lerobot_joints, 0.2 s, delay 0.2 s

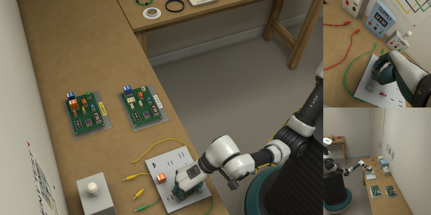R joints 38 -10 88 -18 -79 10, 628 -186 35, 8 -2 -100, 98 -19 8, 15, tips 15 32 124, 24 62 125, 7 62 125, -10 40 66, -21 39 59. Torso joints 278. Base. Camera 953 172 1140, -33 -51 -80, -84 55 -1
{"j1.pos": 37.6, "j2.pos": -10.4, "j3.pos": 87.9, "j4.pos": -18.0, "j5.pos": -79.4, "j6.pos": 9.6, "grip.pos": 16, "thumb_x.pos": 14.9, "thumb_y.pos": 31.7, "thumb_z.pos": 124.4, "index_x.pos": 23.7, "index_y.pos": 61.8, "index_z.pos": 125.4, "middle_x.pos": 6.5, "middle_y.pos": 61.9, "middle_z.pos": 125.4, "ring_x.pos": -9.9, "ring_y.pos": 40.3, "ring_z.pos": 65.7, "little_x.pos": -21.4, "little_y.pos": 39.0, "little_z.pos": 59.3, "t1.pos": 278.4, "forward.pos": 0.0, "left.pos": 0.0, "turn_left.pos": 0.0}

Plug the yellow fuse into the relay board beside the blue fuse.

{"j1.pos": 37.2, "j2.pos": -10.3, "j3.pos": 87.4, "j4.pos": -17.9, "j5.pos": -78.5, "j6.pos": 9.8, "grip.pos": 13, "thumb_x.pos": 15.0, "thumb_y.pos": 33.7, "thumb_z.pos": 124.4, "index_x.pos": 23.7, "index_y.pos": 59.4, "index_z.pos": 125.4, "middle_x.pos": 6.5, "middle_y.pos": 59.3, "middle_z.pos": 125.4, "ring_x.pos": -10.0, "ring_y.pos": 39.9, "ring_z.pos": 66.1, "little_x.pos": -21.1, "little_y.pos": 39.0, "little_z.pos": 59.4, "t1.pos": 278.4, "forward.pos": 0.0, "left.pos": -0.1, "turn_left.pos": 0.0}
